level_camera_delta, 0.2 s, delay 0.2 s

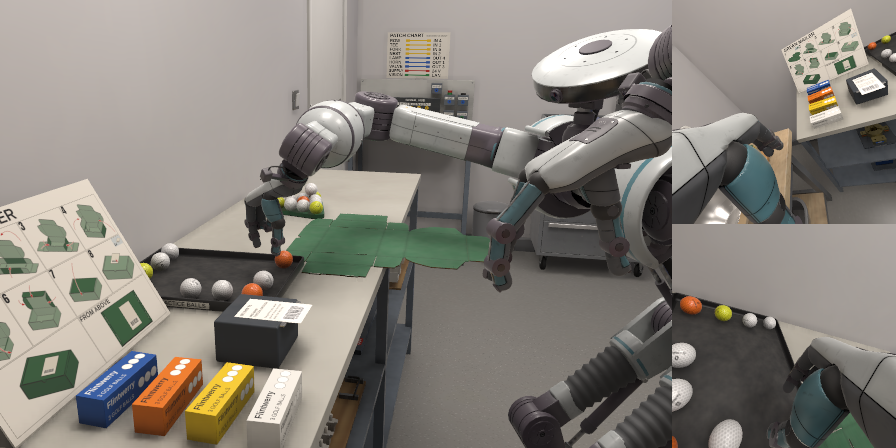R -153 406 1254, 0 100 1, -68 0 73, 30, tips 22 23 153, 22 93 155, 8 54 93. L 242 216 601, 0 100 0, 98 0 17, 119, tips 21 14 152, 30 -130 154, 6 -130 154. Base. Camera 494, 0 28 96, 100 -1 0

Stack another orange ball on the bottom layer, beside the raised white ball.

R489509399500505501500t500500500i500500500m500500500 L501500500500500500500 B500500500
